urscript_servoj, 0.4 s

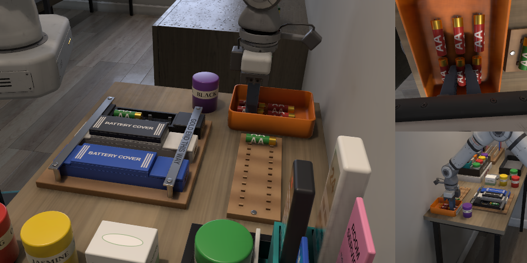R joints 31 43 94 0 43 -12, 553 -303 20, -1 0 -100, -33 -95 0, 13. Torso joints 451. Camera 350 -929 376, 14 83 -53, 99 -15 2
servoj([0.5497, 0.7476, 1.6435, -0.0038, 0.7572, -0.2155])
rq_move(225)
set_torso([0.451])

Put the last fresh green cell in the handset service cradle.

servoj([0.5497, 0.7504, 1.6431, -0.0039, 0.7549, -0.2186])
rq_move(190)
